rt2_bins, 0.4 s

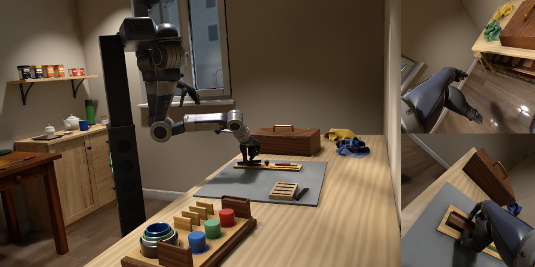R 396 -216 27, 6 -6 -100, 76 65 1, 16, tips 17 25 106, 18 68 109, 6 45 62, -10 43 56, -22 42 51. L 306 334 264, 0 0 -100, -97 -25 0, 96, tips 15 12 123, 21 -106 124, 4 -106 125, -13 -107 122, -28 -104 102. Base. Camera -220 -1501 432, 29 94 -18, 95 -31 -9

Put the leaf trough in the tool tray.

0 127 129 123 131 131 127 251 128 128 128 128 128 128 128 128 128 128 128 128 128 128 128 128 128 128 128 128 128 0 128 128 128 128 128 128 128 128 128 128 128 128 128 128 128 128 128 128
